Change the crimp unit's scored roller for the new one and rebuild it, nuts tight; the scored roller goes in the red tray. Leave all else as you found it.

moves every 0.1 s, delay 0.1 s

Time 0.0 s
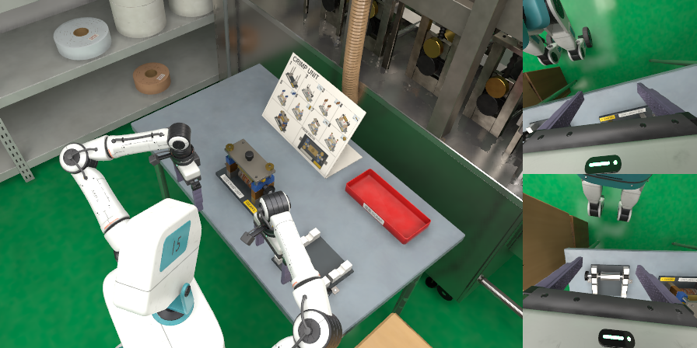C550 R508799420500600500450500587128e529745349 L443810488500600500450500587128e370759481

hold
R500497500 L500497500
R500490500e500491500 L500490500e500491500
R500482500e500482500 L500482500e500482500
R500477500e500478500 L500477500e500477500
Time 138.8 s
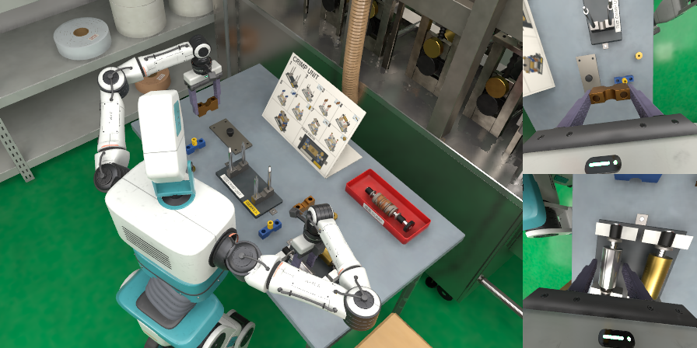C550 R533849440486598489579518559060e560776375 L451804584500600500420500440084e385745548

R500500500
hold
R500500500500500500460
R500500500500500500460
R500500499500500500460
R500500499501500500460
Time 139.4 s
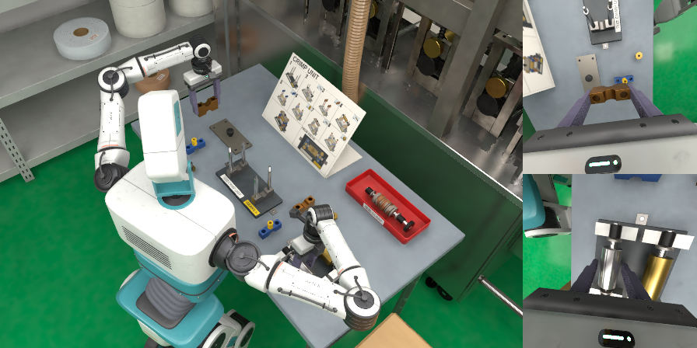C550 R533849440486598489579518559043e560776375 L451804584500600500420500440084e385745548

R500499500501500500490
R500492500500500500490
R500482500500500500490
R498469504
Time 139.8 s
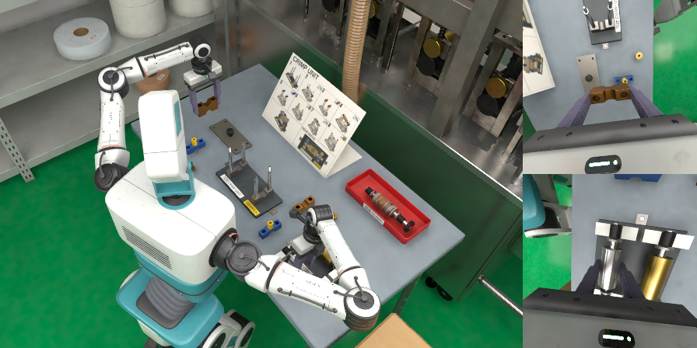C550 R533848440486598489579518559044e560776374 L451804584500600500420500440084e385745548

R496458508
R491459521500500499500e510479527
R486465533501500498500e513473540
R482469539501500497500e512471548
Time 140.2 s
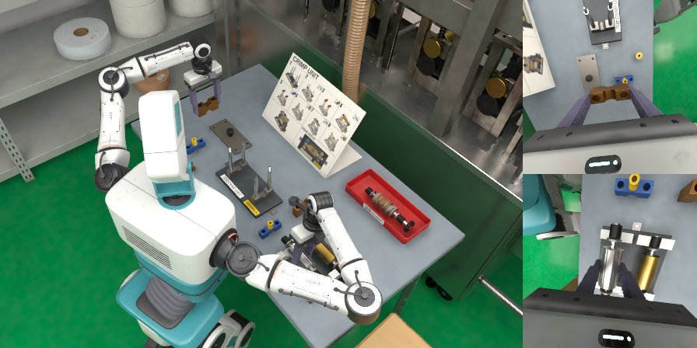C550 R530833446486599490579517558044e563768384 L451804583500600500420500440084e385745548

R480470541502500498500e507471551
R480470542502500498500e503472549
R481470542502500498500e498472548
R481470541502500498500e493473547
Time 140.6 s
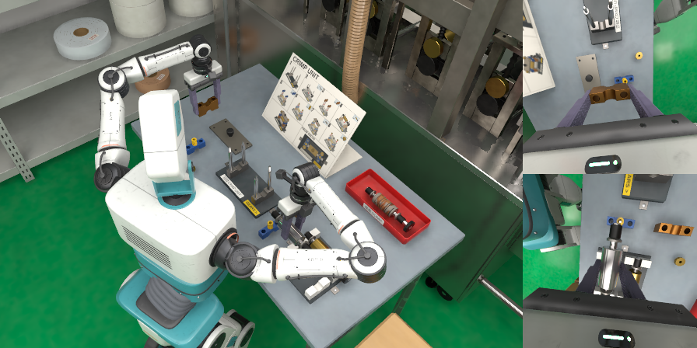C550 R522822464489599492580513559044e565756406 L451804584500600500420500440084e385745548

R481470541502500498500e489474546
R480471542502500497500e486476545
R480473542502500497500e483479544
R480478544502499498500e480482543
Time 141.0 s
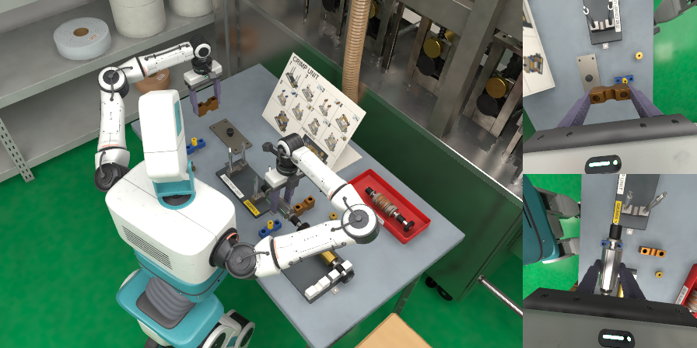C550 R513811482493600494580509559044e559747426 L451804584500600500420500440084e385745548

R479483545502500498500e478485543
R478487546502500498500e475488543
R478489546502500498500e473491542
R479490546502500498500e470494540
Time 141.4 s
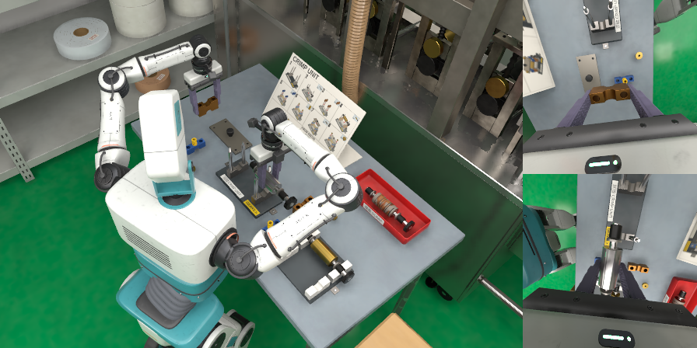C550 R504806502495600496580506560044e548742445 L451804584500600500420500440084e385745548

R479491546502500497500e467495538
R479491545502500497500e465497536
R481492543502500498500e466499532
R486499533502500499500e475503523
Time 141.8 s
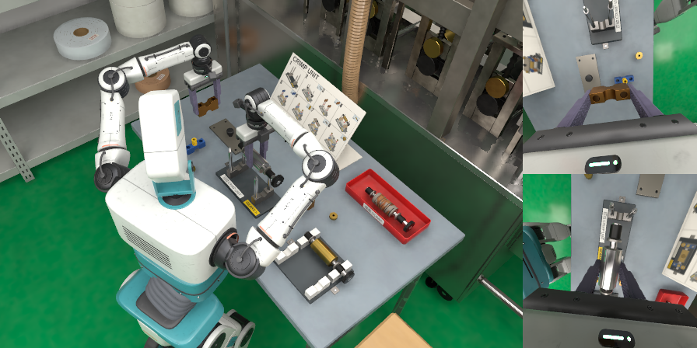C550 R494804522499600498580502560044e534741461 L451804584500600500420500440084e385745548

R492509521502500499500e485506515
R497518509e496509508
R501523502e502510505
R501525499e504511503
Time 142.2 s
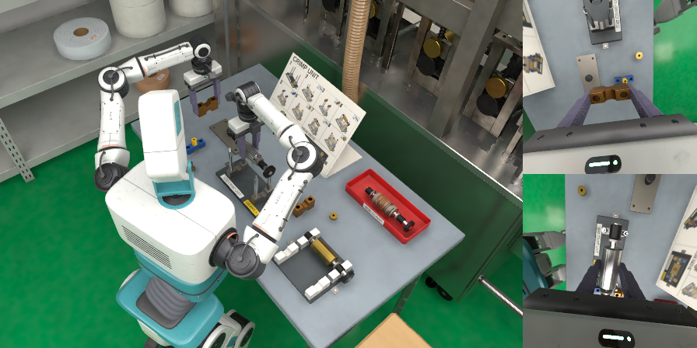C550 R490811531499600500580500560044e531745466 L451804584500600500420500440084e385745548

R502525499e503511504
R501525499e502511504
R500525498e502511504
R500525498e501511505
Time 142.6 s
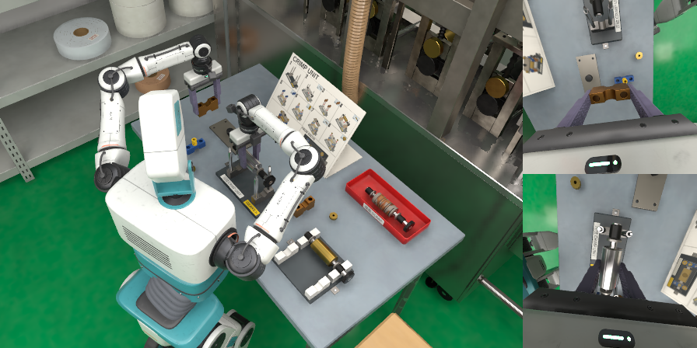C550 R491824531499600500580500560044e533751468 L451804584500600500420500440084e385745548

R500523499e500510505
R500520499e500510504
R500515499e499508504
R500506498e499503502
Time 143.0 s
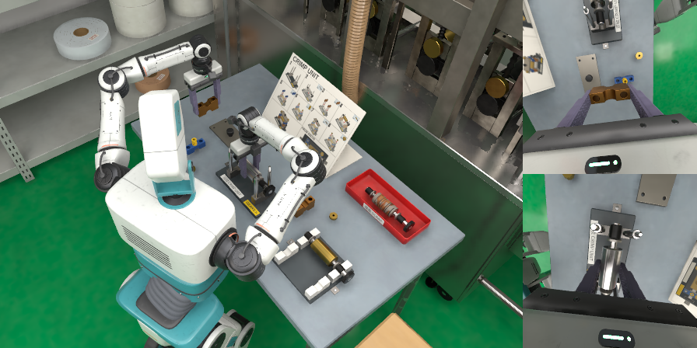C550 R491836531499600500580500560044e533756469 L451804584500600500420500440084e385745548

Re498500501
hold
R500494499500500499500
hold
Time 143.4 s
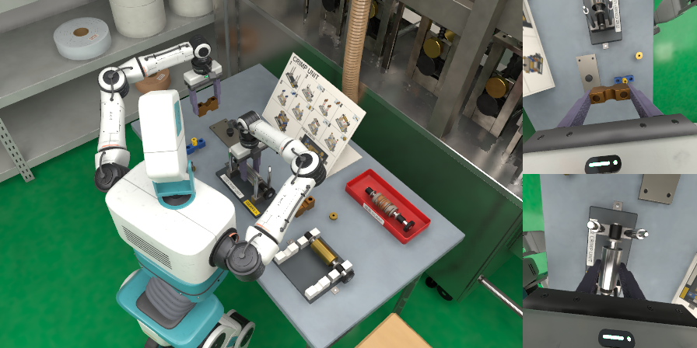C550 R491838530499600500580500560044e533757469 L451804584500600500420500440084e385745548

R499495499
hold
hold
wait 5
R499497499
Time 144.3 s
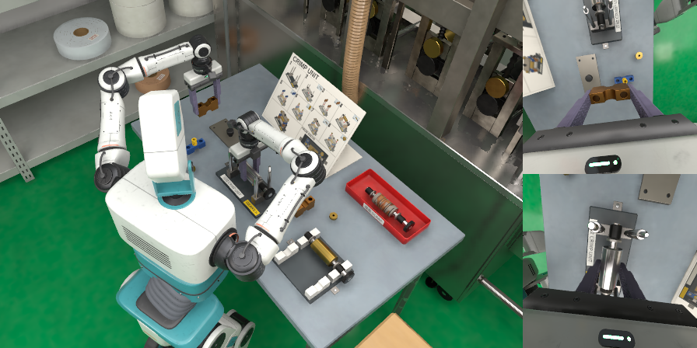C550 R491838530500600500580500560044e533757469 L451804584500600500420500440084e385745548

R499501499
R499508498
R500513498
R500511498
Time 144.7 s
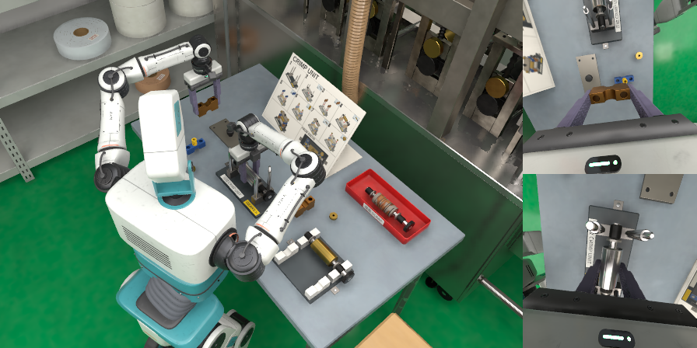C550 R491844530500600500580500560044e533759470 L451804584500600500420500440084e385745548

R500506500
hold
R500496499
hold
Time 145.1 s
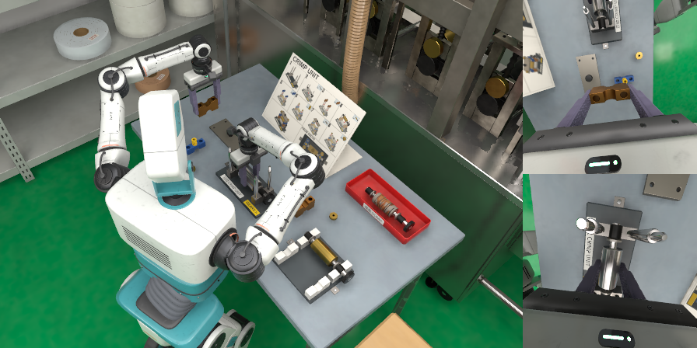C550 R491846530500600500580500560044e533761471 L451804584500600500420500440084e385745548

hold
R500500499500500500516
hold
hold
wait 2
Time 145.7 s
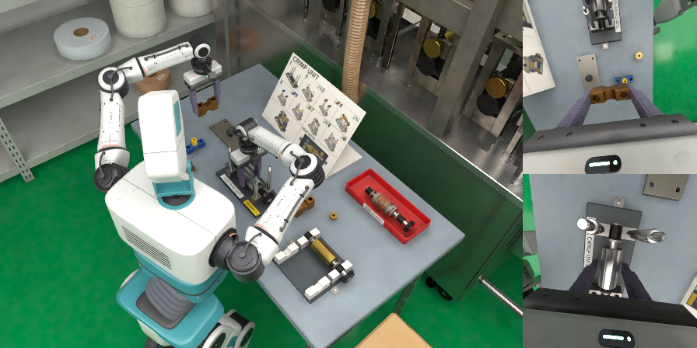C550 R491845530500600500580500560060e533761471 L451804584500600500420500440084e385745548

hold
R500495499
R500486499
R500475499
R501466499
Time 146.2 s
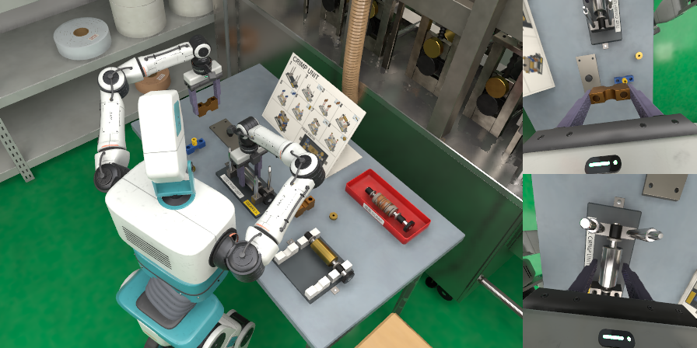C550 R491842530500600500580500560060e533758470 L451804584500600500420500440084e385745548

R506459496500500500540
R513456492
R520455488e510476481
R523454487
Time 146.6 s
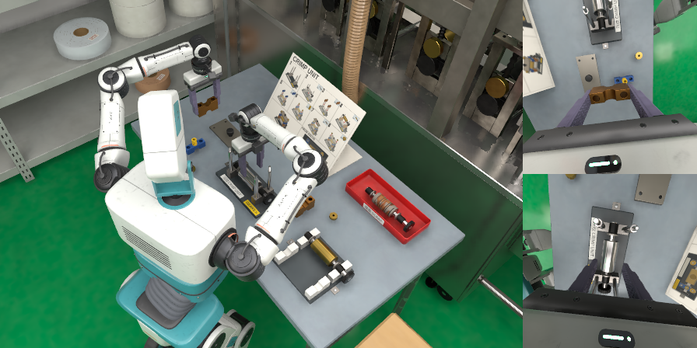C550 R495824528500600501580500560072e536749463 L451804584500600500420500440084e385745548

R525459485 L503498495
R528471484 L509497488
R526483485 L517496477
R520492489 L525495467
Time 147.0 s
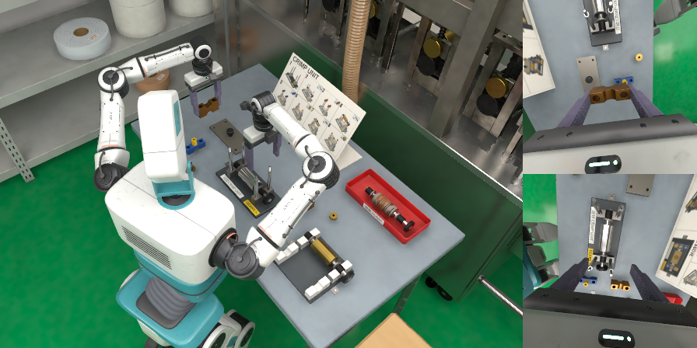C550 R506809522500600501580500560100e543743454 L454804580500600500420500440084e387744548

R518501489 L530495460e515489495
R523508487 L532495456e520488494
R529518484 L532495456e522489494
R531530483 L532496456e524490493
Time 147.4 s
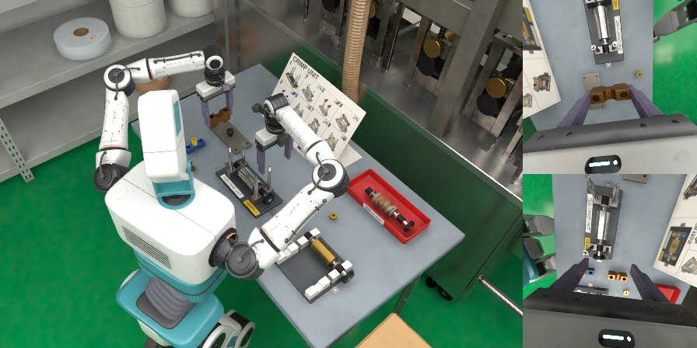C550 R515810516500600501580500560100e549746447 L467802563500600500420500440084e395740546

R532538482 L529497461e523491493
R531541482 L523498468e520494494
R529540483 L515503479e513498497
R528539484 L507510490e506503500
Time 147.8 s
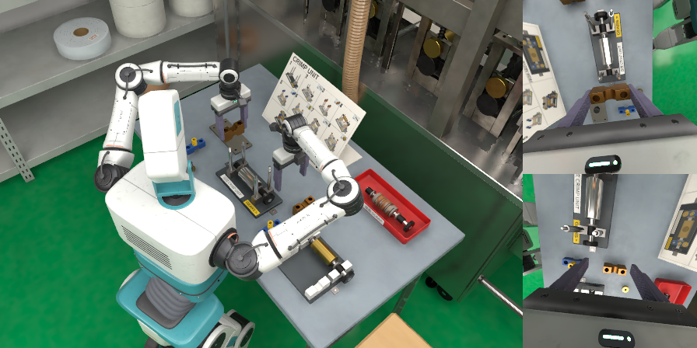C550 R529826509500600500580500560100e558754438 L478802547500600500420500440084e404737543

R524533487 L502511498e501504502
R517523491 Le499502501
R509513495
R503505497
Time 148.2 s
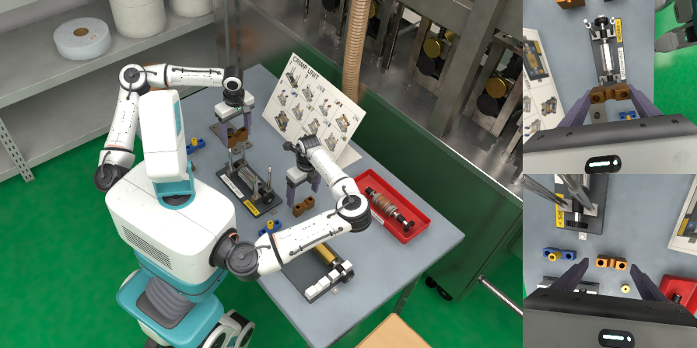C550 R538839504500600500580500560100e561760433 L479806546500600500420500440084e404739544

L500498500
R500499500
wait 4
R500500501
hold
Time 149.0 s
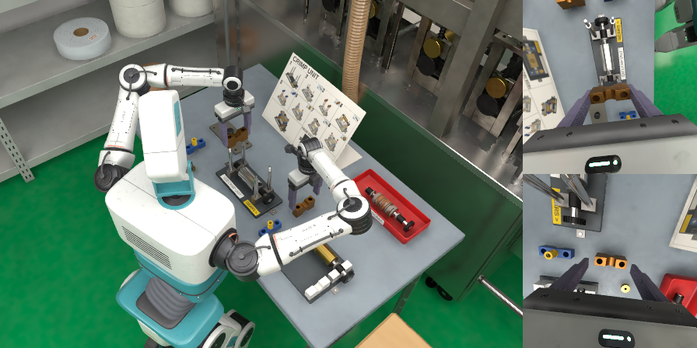C550 R539840503500600500580500560100e561760433 L479806546500600500420500440084e404739544

hold
hold
L500505500
L500513500
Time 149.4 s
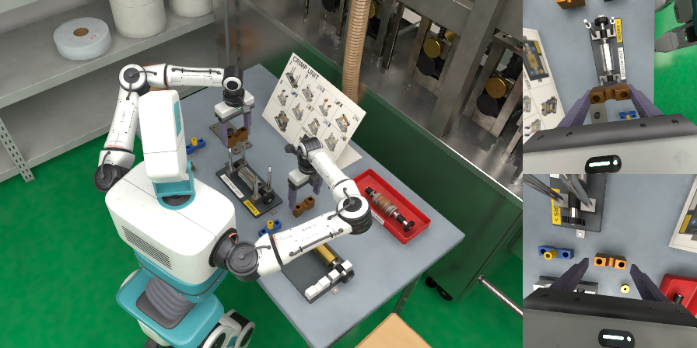C550 R539840504500600500580500560100e561760433 L480807546500600500420500440084e404739544

L499516500
L499514500
L500510500
L500507500
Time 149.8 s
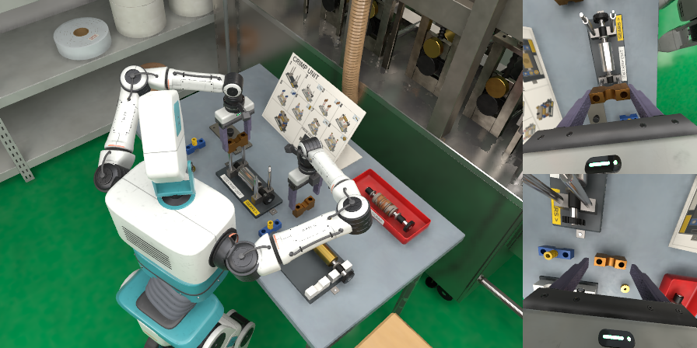C550 R539840504500600500580500560100e561760433 L479814546500600500420500440084e404742545

hold
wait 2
L500498499
R500501500 L500499499
R501506500 L500505500
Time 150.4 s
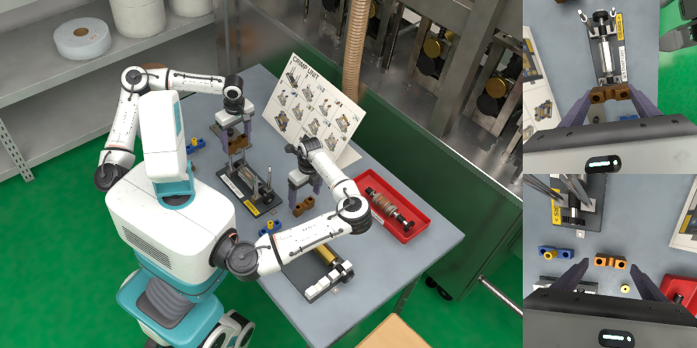C550 R539840504500600500580500560100e561760433 L479815546500600500420500440084e404742546

R501512500 L500514500e501503502
R501520500 L500522500e501506503
R500524500 L500527500e502509504
R500521500 L500530500e502512505
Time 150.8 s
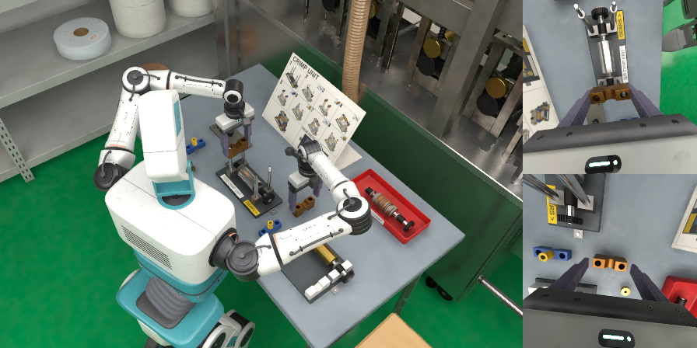C550 R539846504500600500580500560100e562763434 L479823546500600500420500440084e405745547

R500514500 L500528500e503513505
R500507500 L500525500e503511504
L500520500e503507502
L500514499
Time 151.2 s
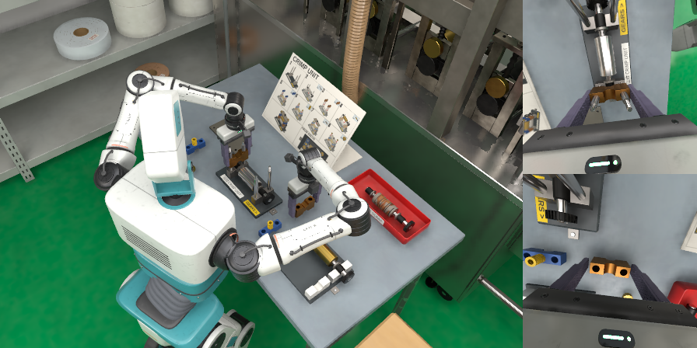C550 R539851504500600500580500560100e562765435 L479835546500600500420500440084e406750549

L500509500
L500503500
hold
hold
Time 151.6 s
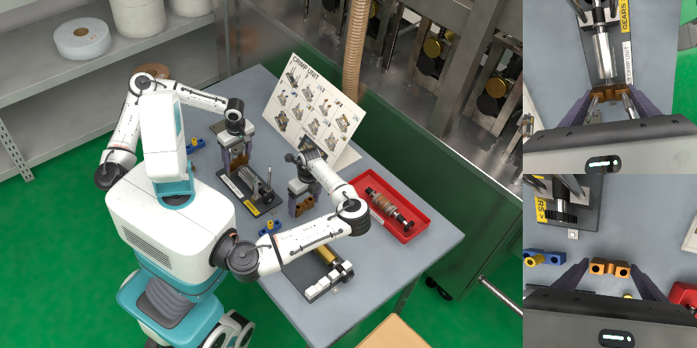C550 R539851504500600500580500560100e562765435 L479839546500600500420500440084e407751549

hold
hold
hold
hold
L500499500500500500516
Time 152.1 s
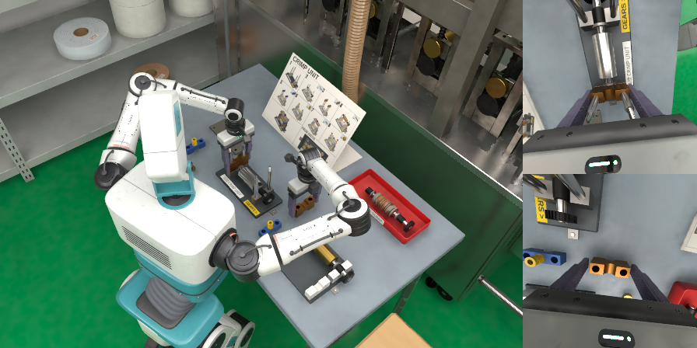C550 R539851504500600500580500560100e562765435 L479839546500600500420500440084e407751549

hold
hold
hold
L500501500
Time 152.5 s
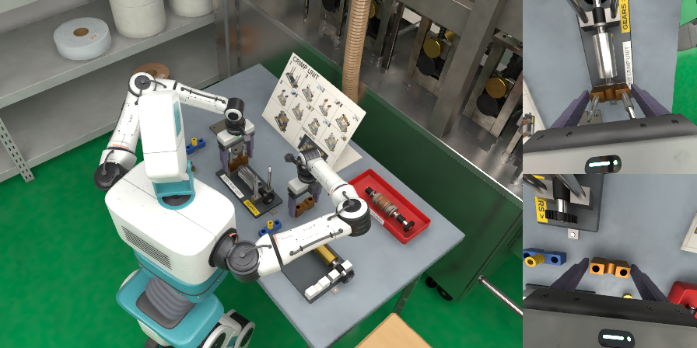C550 R539851504500600500580500560100e562765435 L479839546500600500420500440100e407751549

hold
R500500500500500500460 L500496500
R500500500500500500460 L500487500
R500500500500500500460 L500476500
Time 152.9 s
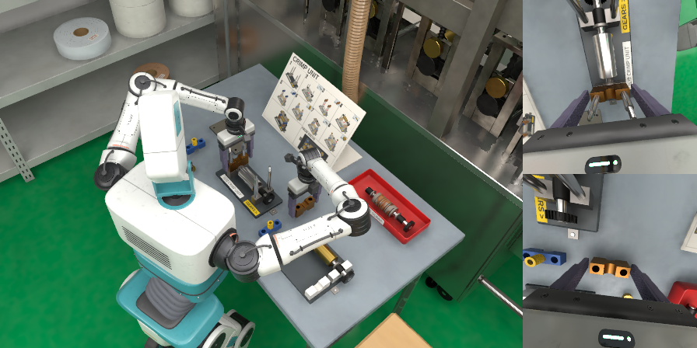C550 R539851504500600500580500560096e562765435 L479836546500600500420500440100e406750549

R500500500500500500460 L500467500
R500500500500500500490 L500462500
R500500500500500500490 L500461500e496482493
R500495500500500500490 L500461500e497482492
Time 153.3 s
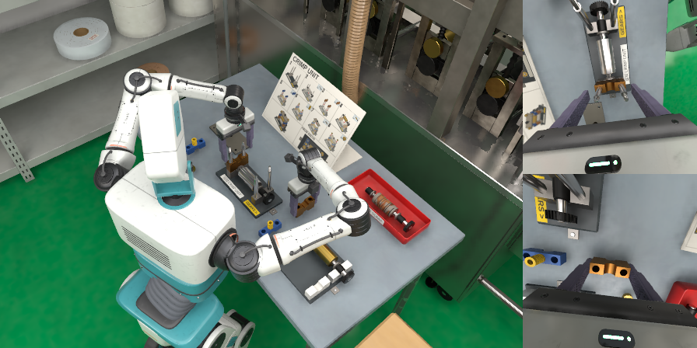C550 R539851504500600500580500560084e562765435 L479821546500600500420500440100e404744547

R499486500 L500461499e498484492
R494474502 L497468501
R485464505 L493478505
R477457508 L489490508
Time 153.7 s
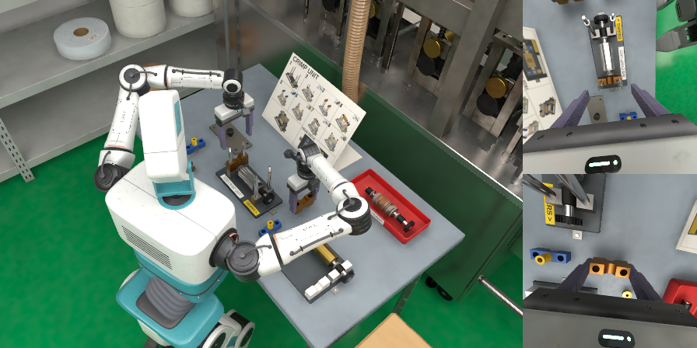C550 R536842505500600500580500560084e561761435 L478807547500600500420500440100e403739544

R472455509 L488500509
R470456509e486476514 L484508512
R470456509e485475513 L478516517
R470456509e484477514 L471522522
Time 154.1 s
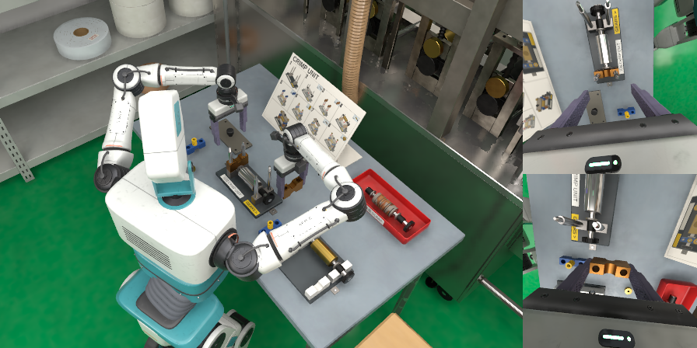C550 R524824508500600500580500560084e556751440 L471810553500600500420500440100e396741546

R470456509e483478514 L467526526
R469459509e481480515 L465528527
R469462509e479481516 L465528527
R471471509e480485515 L465528526
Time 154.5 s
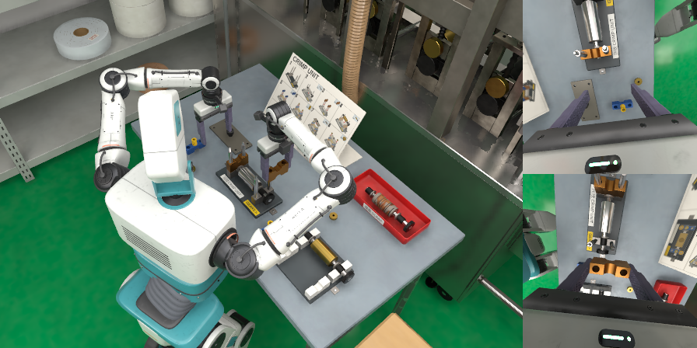C550 R510806512500600500580500560084e547742447 L456822564500600500420500440100e383748549

R475484508e484490513 L465528527
R483498505 L466527526
R491508502 L467526525
R497510500 L473521521e482510498
